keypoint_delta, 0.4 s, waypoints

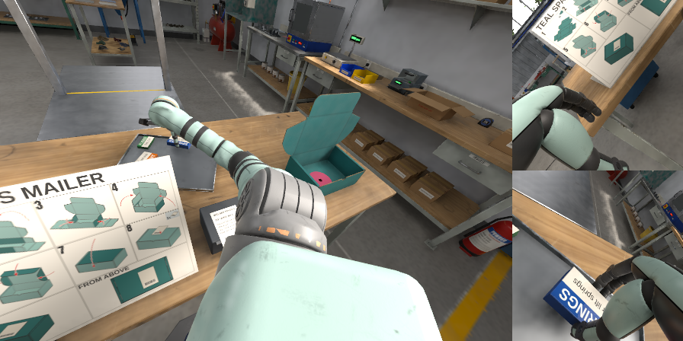R -224 485 622, 0 100 1, 12 -1 99, 40, tips 13 11 104, 18 64 105, 3 64 105. L -388 450 -247, -6 98 20, 27 21 -94, 62, tips 12 -2 104, 17 -76 105, 4 -77 106. Base. Head -76 42. Camera 1335, 11 69 71, 99 -16 0

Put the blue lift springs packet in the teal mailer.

R590476462521499515477500481t501514498i500491498m500495499 L501499500499500504501501496t500500500i500501500
